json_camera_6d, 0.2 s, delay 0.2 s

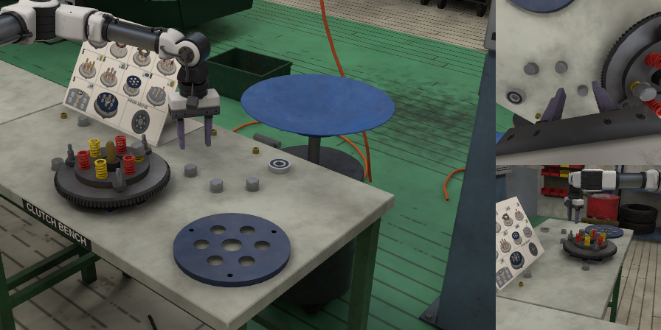R -124 -55 1555, -1 88 47, -96 12 -25, 50. Base. Camera 820, 1 -88 -48
{"arm": {"position": [-0.124, -0.055, 1.555], "rotation": [0.271, 0.457, -0.847, -0.962, 0.116, -0.245], "gripper": 0.050}, "base": [0.000, 0.000, 0.000]}

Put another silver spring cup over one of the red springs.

{"arm": {"position": [-0.067, -0.037, 1.562], "rotation": [0.270, 0.457, -0.847, -0.963, 0.116, -0.245], "gripper": 0.050}, "base": [0.000, 0.000, 0.000]}
